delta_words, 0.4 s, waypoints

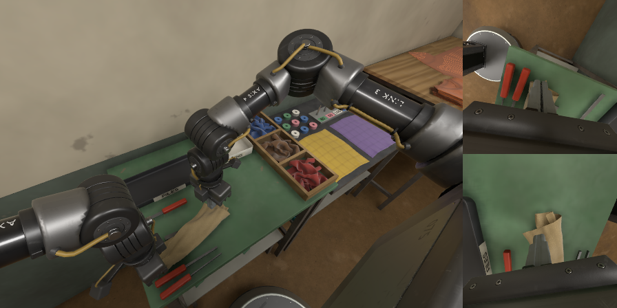R -34 568 313, 2 100 -3, 78 -3 -63, 0. L -166 578 142, 1 100 0, -68 0 73, 2. Base. Camera 615, 3 74 67, 100 -5 0

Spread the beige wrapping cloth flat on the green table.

R right 16 up 19 near 13 tipaway 1 cw 5 tipleft 1 open 3 L right 7 up 10 near 5 tipnear 1 cw 1 open 1 B500500500
